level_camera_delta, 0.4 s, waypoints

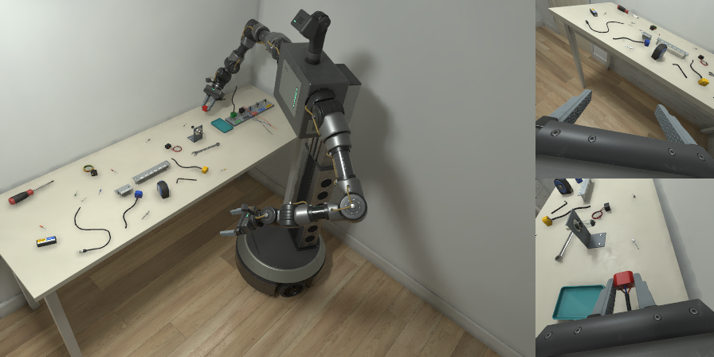R -197 1329 2011, -39 68 -62, -83 2 55, 31. L -8 1283 1116, -79 55 25, 28 -3 96, 110. Base. Camera 1404, 8 67 74, 99 -12 0

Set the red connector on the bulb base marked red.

R531468531522537472470 L500500500 B500500500
